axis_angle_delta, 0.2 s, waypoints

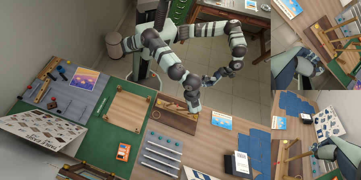R 603 -58 334, -20 18 -96, 98 7 -19, 0, tips 29 55 85, 17 35 54, 5 34 54, -8 32 49. L 474 140 244, -32 -91 -28, -39 -14 91, 20, tips 12 -23 105, 18 -55 105, 3 -55 105, -10 -56 102. Base. Camera 687 -414 962, -38 17 -91, 34 94 3

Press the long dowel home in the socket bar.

right position: 0.0 0.1 0.0; thumb: 0.0 0.0 0.0; index: 0.0 0.0 0.0; middle: 0.0 0.0 0.0; ring: 0.0 0.0 0.0
left position: 0.0 0.1 0.0; rotation: -0.93 0.09 0.34 0.1; gripper: 1.9; thumb: 0.0 0.0 0.0; index: 0.0 0.0 0.0; middle: 0.0 0.1 0.0; ring: 0.0 0.0 0.0
base: 0.0 0.0 0.0
